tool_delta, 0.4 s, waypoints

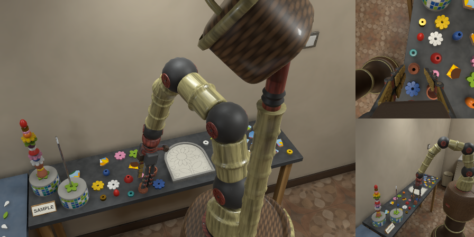R -168 1237 1055, -21 97 -10, -47 -1 88, 57. Base. Camera 2047, -1 64 77, 100 1 0

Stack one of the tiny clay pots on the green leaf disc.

R493500545500500500495 B500500500
